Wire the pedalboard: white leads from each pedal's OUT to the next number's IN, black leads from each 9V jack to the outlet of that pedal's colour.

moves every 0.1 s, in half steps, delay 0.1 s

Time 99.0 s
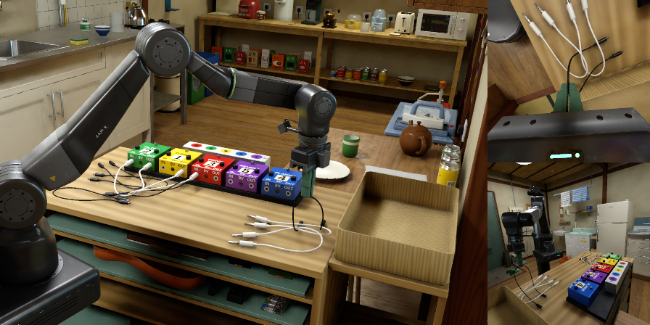C521 R545632558500600501561499579003e459546540

R497414505
R497420507
R498422509
R497420507
R497420507
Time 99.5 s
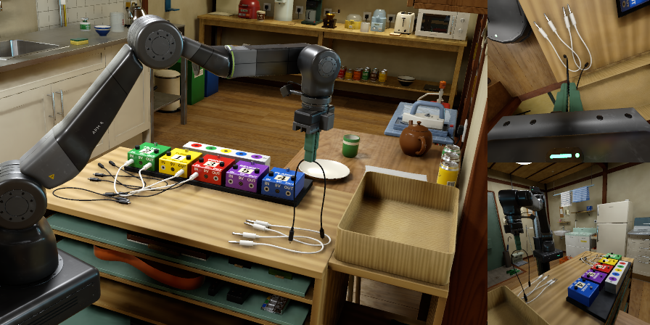C521 R545610560500600500561499579003e455543540

R497424507
R497432507
R497444507
R497460505
R498474502
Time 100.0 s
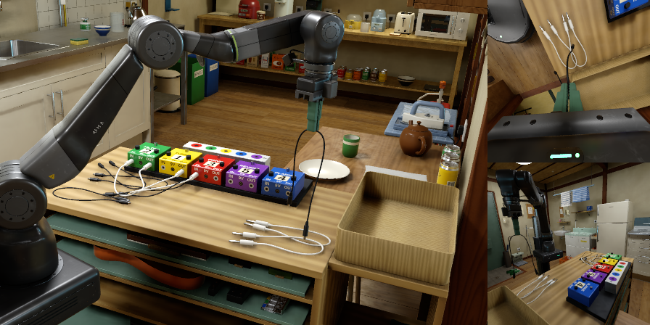C521 R545593561500600500561500580003e455543540

R498486500
hold
R496498499
hold
hold
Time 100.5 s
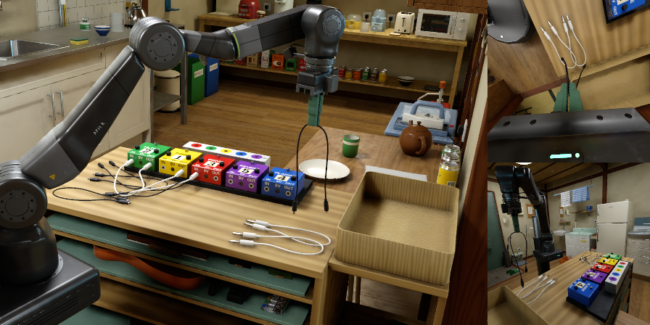C521 R545591561500600501561500580003e456544541

hold
hold
hold
hold
hold
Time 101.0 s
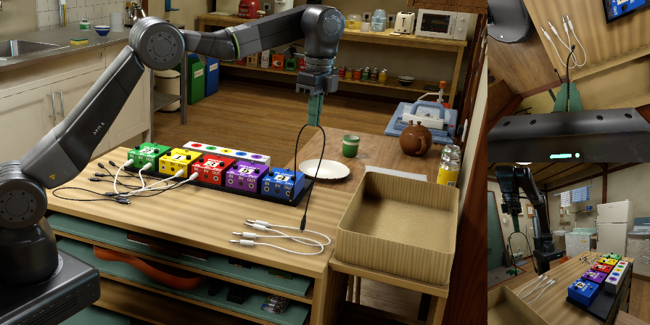C521 R545591561500600501561500580003e455544541

hold
hold
hold
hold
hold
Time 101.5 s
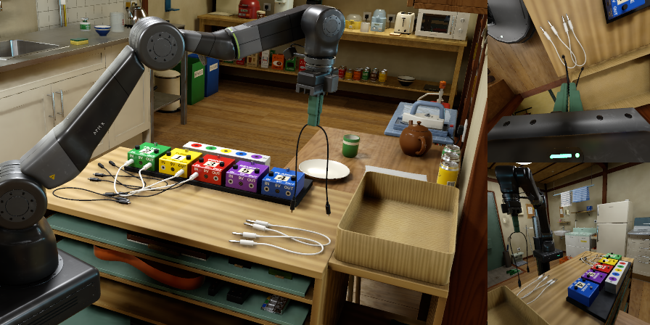C521 R545591561500600501561500580003e455544541

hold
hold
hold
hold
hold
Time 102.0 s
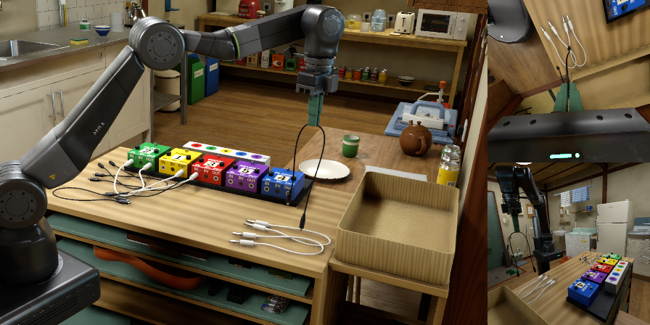C521 R545591561500600501561500580003e455544541

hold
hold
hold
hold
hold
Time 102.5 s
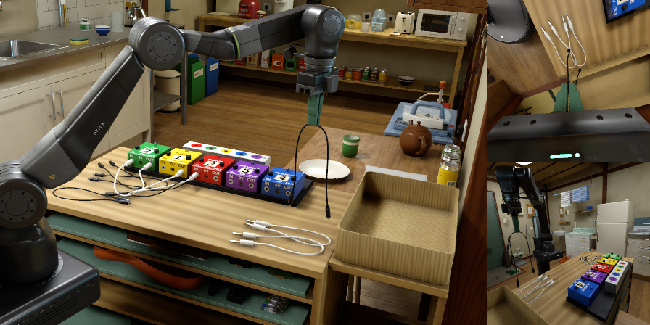C521 R545591561500600501561500580003e455544541

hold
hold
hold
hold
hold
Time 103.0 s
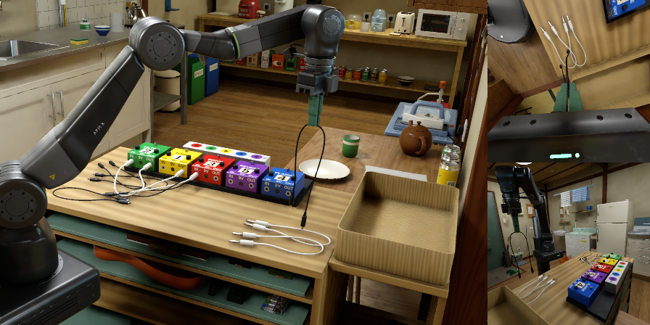C521 R545591561500600501561500580003e455544541

R490498502
R481498506500502500500
R469496510500504500500
R460496512500506500500
R446498515500508500500
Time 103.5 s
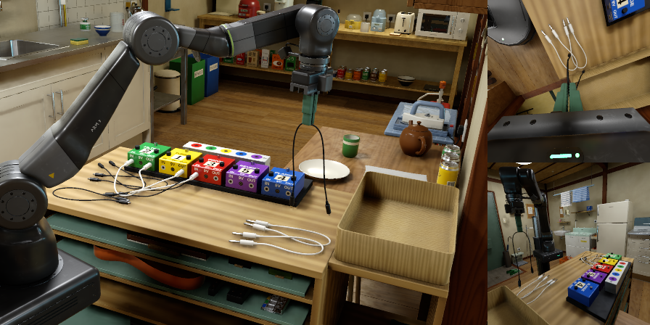C521 R541591563500600500562500578003e452541541

R435498522500510500500
R422496528500512500500
R412498530500514500500
R399498535500516500500
R388498539500516500500
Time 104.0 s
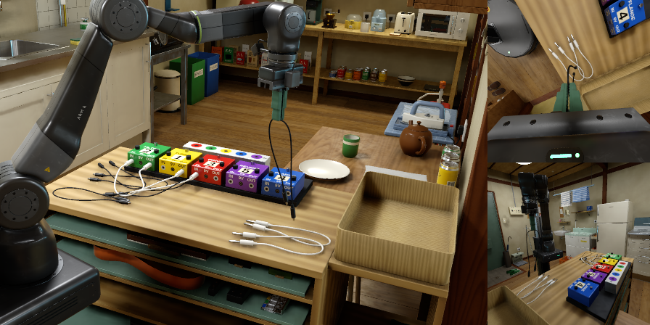C521 R522591570500600500570500571003e437530539

R376496544500518500500
R368498545500520500500
R365498546500522502500
R366498546500520502500
R374498544500520502500
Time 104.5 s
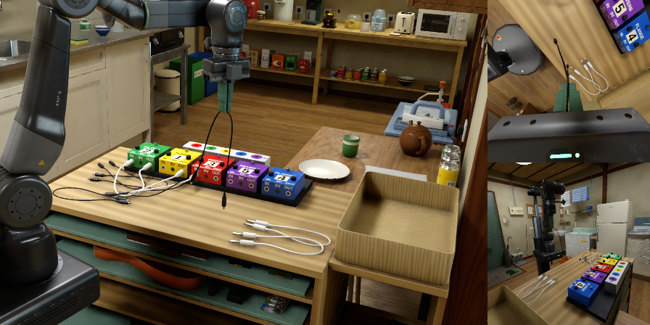C521 R489591582500600500582500557003e413519534

R384498542500518500500
R395498538500516500500
R406498531500514502500
R420498527502512502500
R433500524502510502500
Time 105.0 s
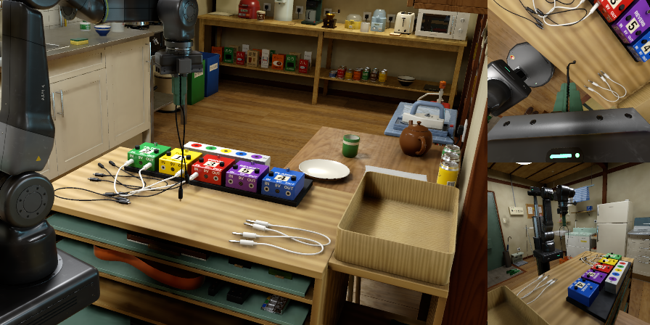C521 R460591592501600500590500544003e397515527

R447510521500508502500
R460528516500508500500
R474552513500506500500
R488572511
R510590510
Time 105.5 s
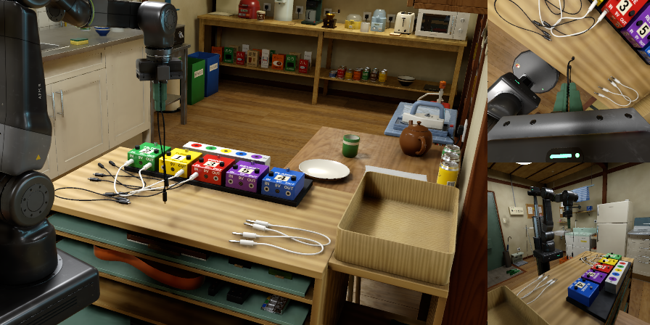C521 R449599597500600500593500537003e394514526

R529598512
R547596519
R562588524
R573582528
R580578531
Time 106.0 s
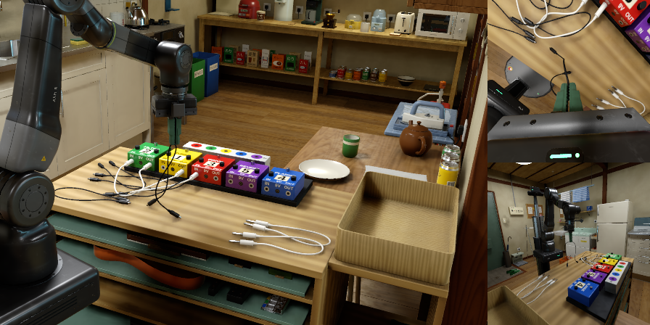C521 R460624602500600500593500537003e403518541

R584576532
R584576532
R582576530
R580578531
R578580531
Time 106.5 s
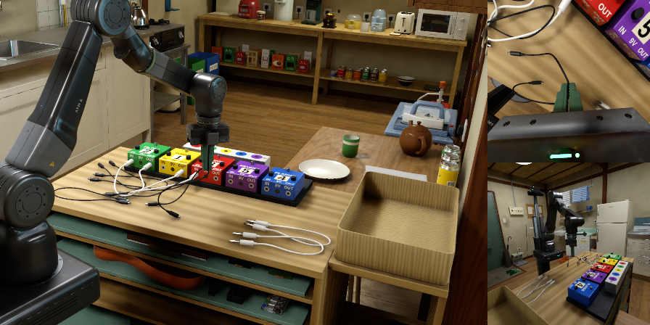C521 R482645611500600500593500538003e422532560

R575582529
R569578527
R560572522
R544558517
R531544512
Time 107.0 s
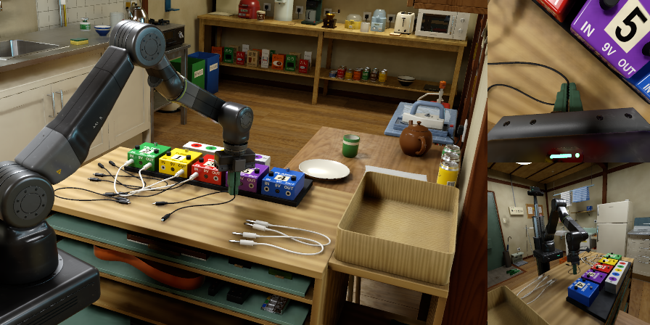C521 R501666618500600500593500538003e440550573

R518528509
R509516504500500500529
hold
hold
R498498498
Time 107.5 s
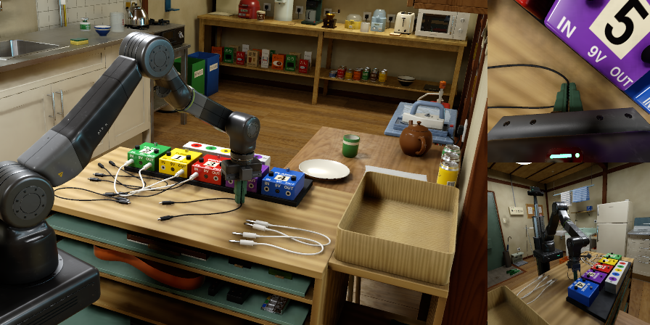C521 R505672620500600500593500538003e444557576

hold
hold
hold
R498490500
R498478498
R498458498
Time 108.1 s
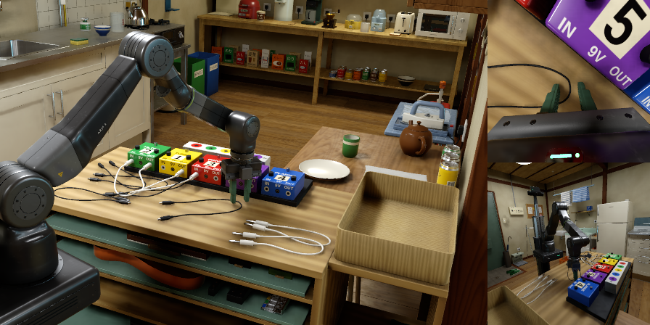C521 R505671620500600500593500538032e444557576

R500446498500500500497
R500438500
R498442498
R498454498
R498470498
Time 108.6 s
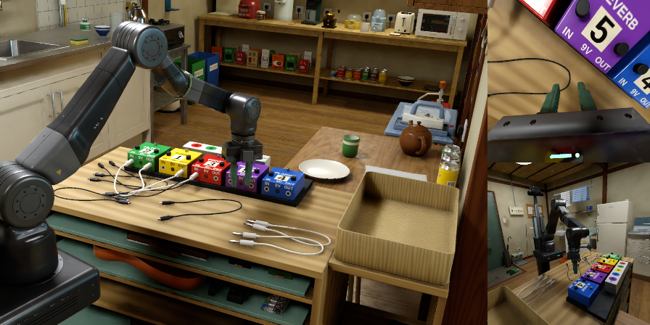C521 R505657620500600500593500538029e441551573

hold
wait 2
R498498500
hold
hold
R500498498
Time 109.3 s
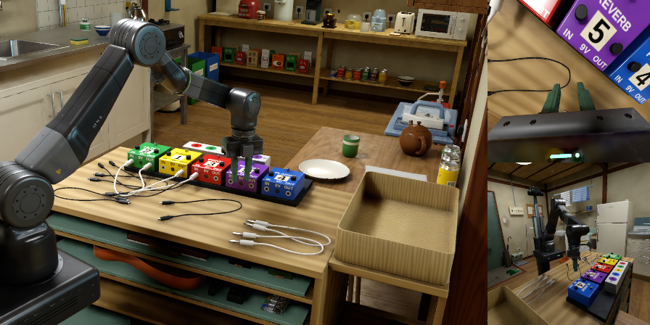C521 R504654620500600500593500538029e440549572

hold
hold
R498492498
R498484492502498500500
R501476477502492500500
R505474456504482501500
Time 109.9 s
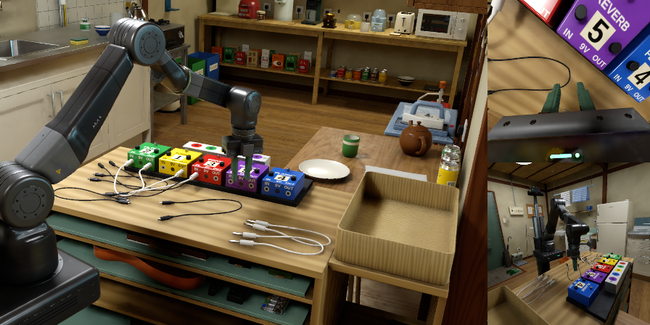C521 R505653619500600500592500538029e440548571

R508480429507466505500
R509488404509454506500
R510494390510448508500
R508498382510444508500
R508500380508442511500
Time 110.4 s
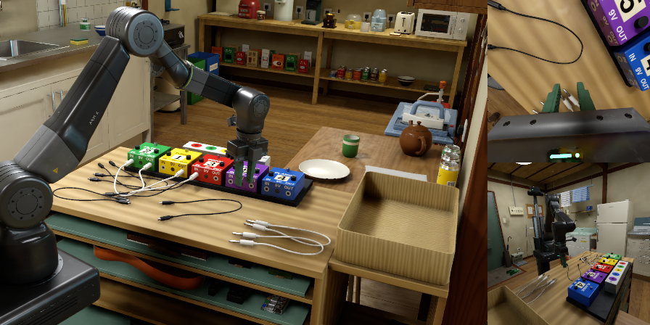C521 R507649599495600506575500566029e441541558

R508502380508440511500
R508514388506440511500
R505528397504444511500
R504544420502450512500
R502552442502460510500
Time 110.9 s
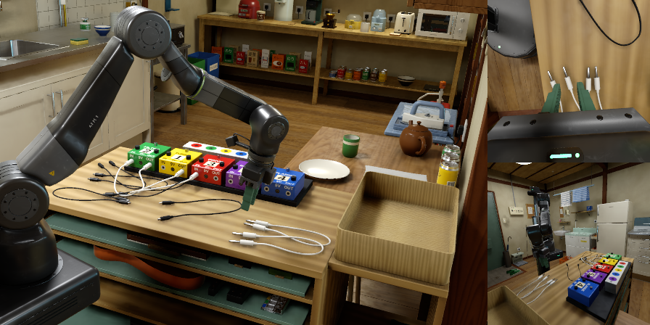C521 R510652569481598507532499595029e449540545

R499544467501474506500
R498530482500486502500
R496514493
hold
hold
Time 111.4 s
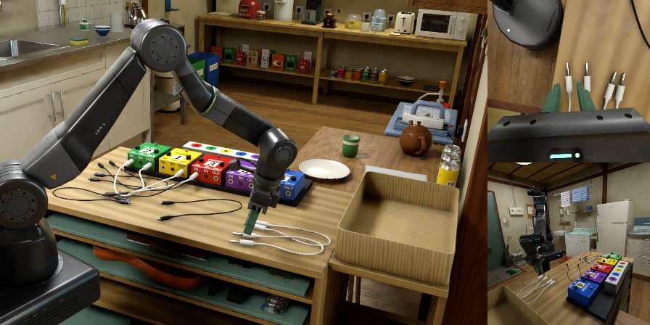C521 R510662560474597503510499599029e456545544

R498504500
R498512500
R496522501
R496530501498502500500
R496532501
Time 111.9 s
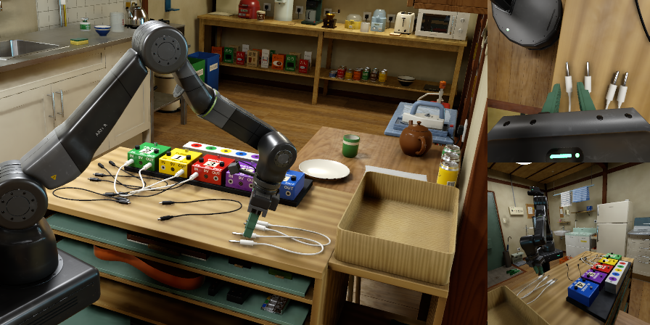C521 R510665560475597503510499599029e457546544

R498530500
R498520498
R496512499
R498504498
hold
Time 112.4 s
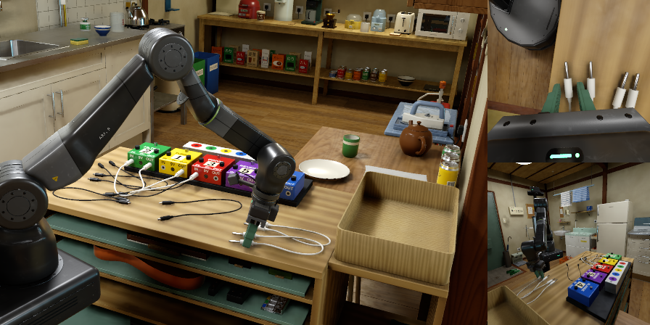C521 R510672560474597503511500599029e460550546

R498498500
R498498500502500500471
hold
hold
hold
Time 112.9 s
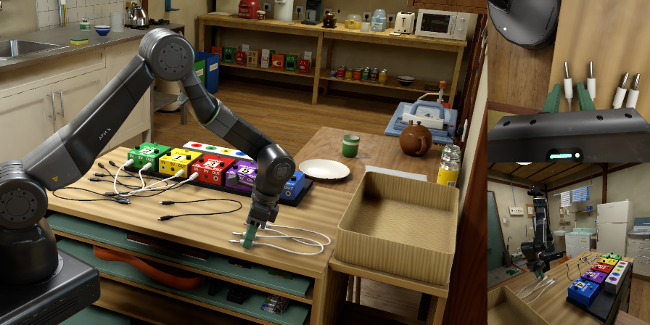C521 R510672560474597503511499599029e460550546

hold
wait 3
R496490501
R496482501
R492464502500506498500
R483448508500516500500
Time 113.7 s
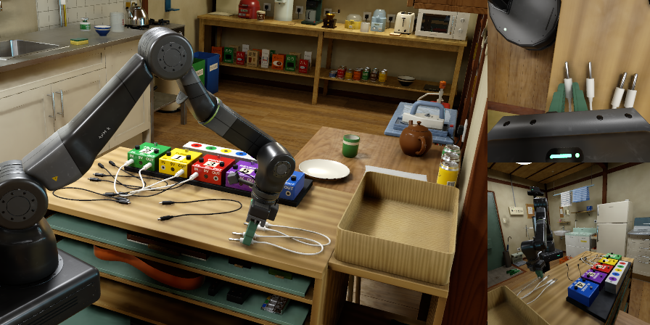C521 R510671560474597503511499599013e459549545

R467436517500530500500
R451436528500542500500
R432448538500552500500
R416464548500560502500
R405482554500562502500
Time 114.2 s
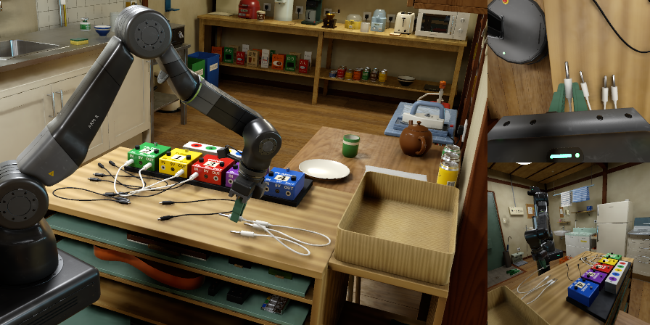C521 R500656566477597511541499591013e446537543

R402494559500562500500
R411498565500562500500
R427498572500564500500
R457498587500564502500
R482498600502562502500
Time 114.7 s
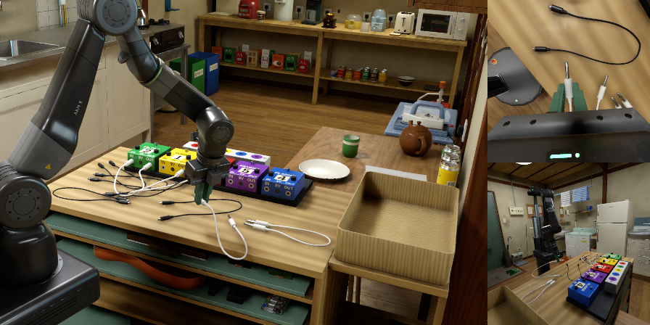C521 R477654583487597521584500554013e428527545

R502498610502562500500
R513498614502564500500
R517502613502564500500
R518508609500562500500
R515516593500554500500
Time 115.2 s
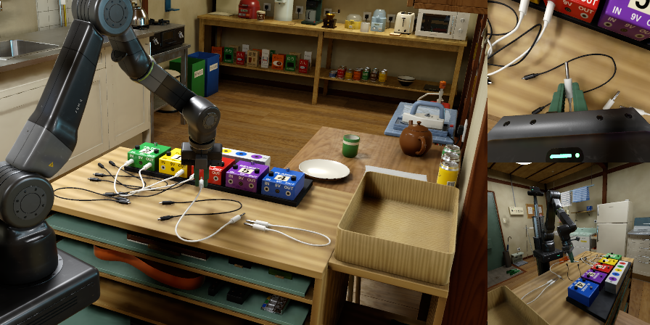C521 R477654612500597526600500499013e424531558

R513526573502544500500
R508532547502530500500
R506534527502516500500
R504524511
R503514504500502500500
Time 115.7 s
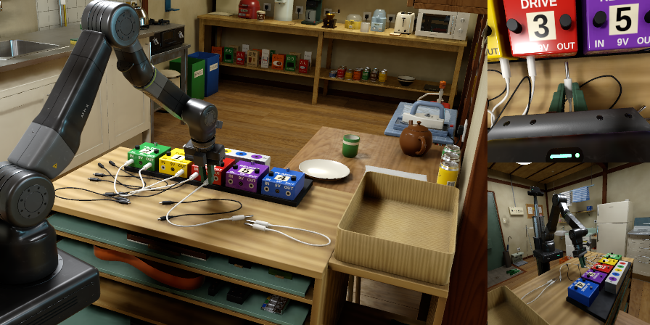C521 R480662630509597524594500465013e426540571

R500504500
hold
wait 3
R500500498
R502500498
hold
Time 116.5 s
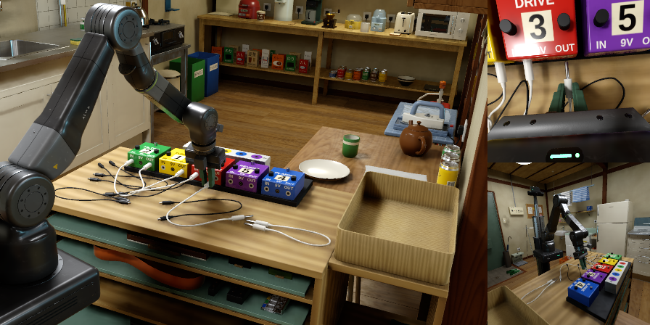C521 R480664630509597524593500464013e426541572

hold
hold
hold
R500498502
R502498508
R503498514
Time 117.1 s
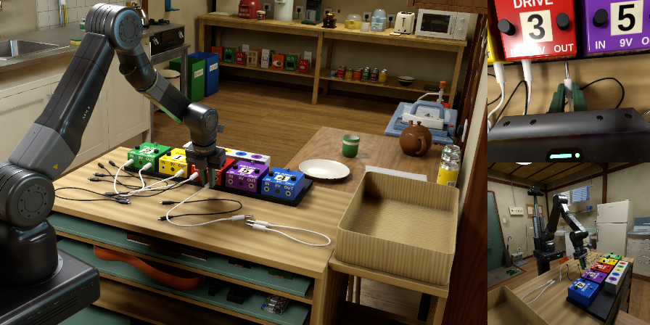C521 R481664630509597524593500464013e427541572

R506500517
R506500519
R506498519502500498500
R506498519
R508498521
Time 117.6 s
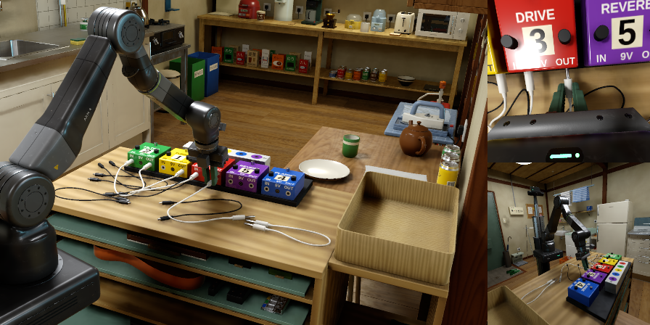C521 R482664635510597524593500464013e427544575

R508496521
R509496523502500500500
R509498523
R506498519
R505498515
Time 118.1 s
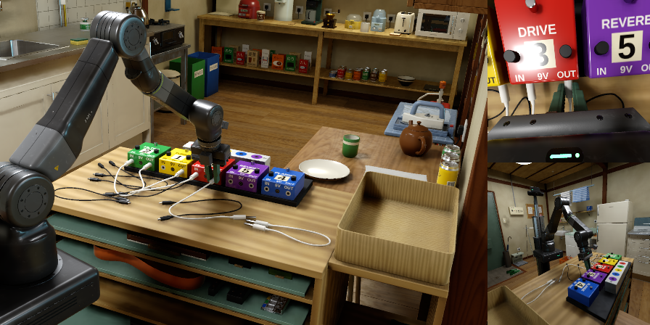C521 R484664639509597523593500464013e428546577

hold
hold
R503498505
R500498498504500497512
R497498496
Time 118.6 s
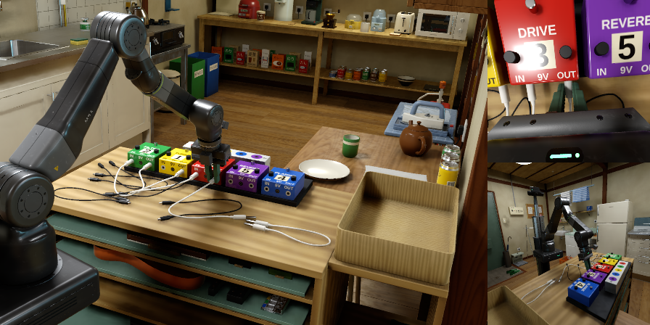C521 R484664639509597523593500464013e428546577

R497498496
hold
hold
R499490496
R499482494
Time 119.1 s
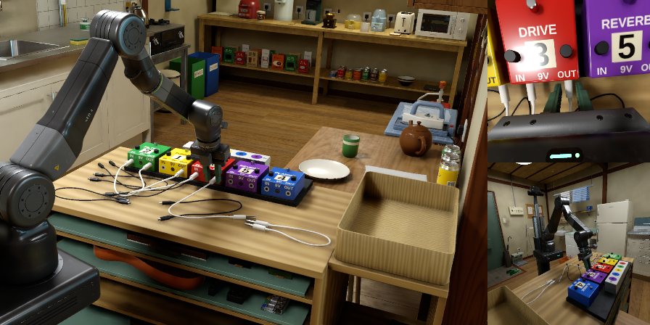C521 R484664639510597524593500464025e428545576

R502466489500508500500
R506454480500518500500
R517446462500532500500
R527448441500544500500
R537462423500554500500
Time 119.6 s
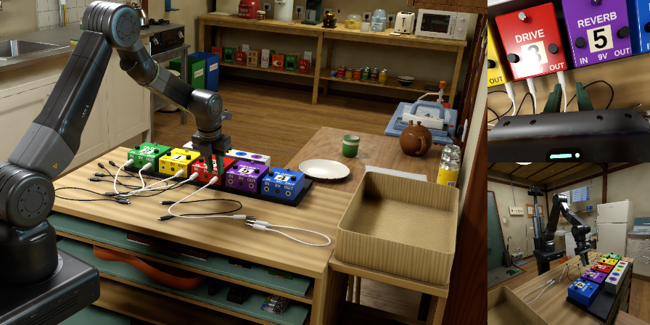C521 R486653632514596522586500448025e425540571

R545478411500560500503
R549492402500562500500
R549502400500562500500
R544518407500562500500
R538532419500560500500
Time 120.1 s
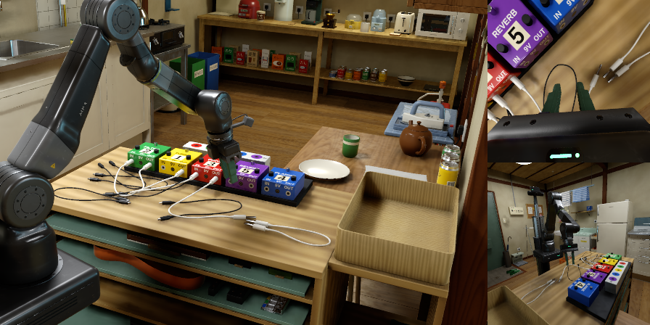C521 R499650608523597512545500411028e427534560

R528546437500550500500
R519548455500540498500
R509540476500526498500
R503526487500512500500
R501512494500504500500
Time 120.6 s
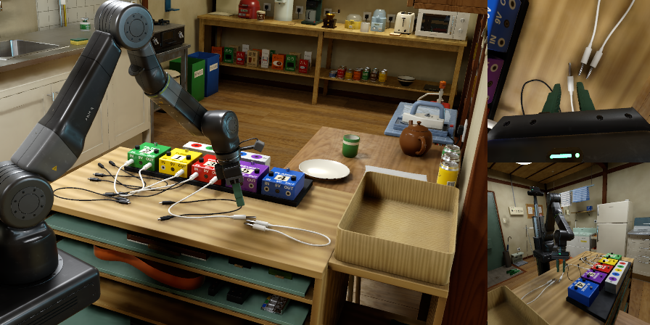C521 R505661596526596503510500401028e435538561

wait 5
R498498500
hold
hold
hold
R498504498
